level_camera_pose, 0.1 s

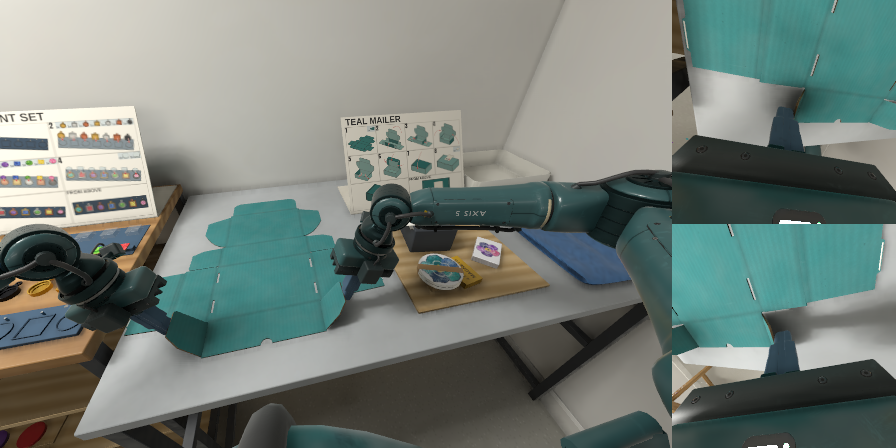R 21 412 313, -31 95 -7, 92 32 21, 0. L -303 410 240, 31 95 8, 92 -32 21, 0. Base. Camera 464, 0 61 80, 100 0 0
R505603328469595493592532521000 L424602310531595508592468521000 B500500500

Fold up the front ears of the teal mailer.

R498603327466594493592534520000 L431602312533594509592466521000
